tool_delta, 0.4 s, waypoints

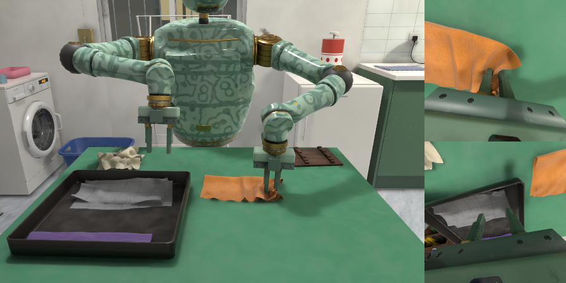R -155 353 870, -3 97 -23, 100 2 -8, 46. L 168 466 839, -1 100 0, 99 1 -11, 16. Base. Camera 479, 0 36 93, 100 1 0

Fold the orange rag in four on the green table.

R500500500 L501497502500500500494 B500500500
